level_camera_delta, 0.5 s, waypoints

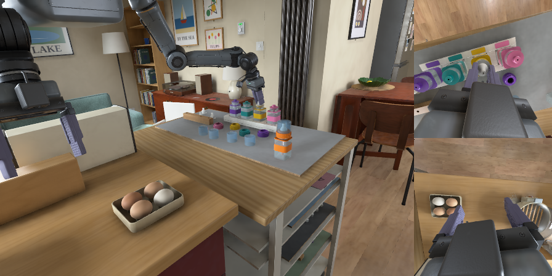R -274 157 351, 23 94 -25, -55 -9 -83, 94. L 249 293 1202, 28 96 10, 32 0 -95, 24. Base. Camera 436, -3 37 93, 100 7 0

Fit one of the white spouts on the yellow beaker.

L501502501500500500516
